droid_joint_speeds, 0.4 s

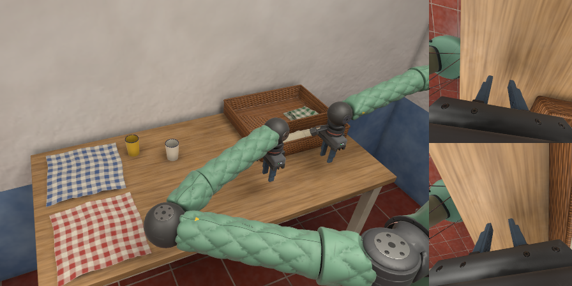R joints 110 42 -109 129 -82 77 0, 576 -96 99, 0 0 -100, 99 -11 0, 35. L joints 86 53 -82 128 91 -95 -21, 597 178 100, 0 0 -100, 99 -11 0, 34. Torso joints 535. Base. Camera -128 848 1019, 67 -40 -63, -48 -87 4

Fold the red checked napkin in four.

[0.00, 0.00, 0.00, 0.00, 0.00, 0.00, 0.00, 0.69, 0.00, 0.00, 0.00, 0.00, 0.00, 0.00, 0.00, 0.69, 0.000, -0.009, 0.218, -0.003]
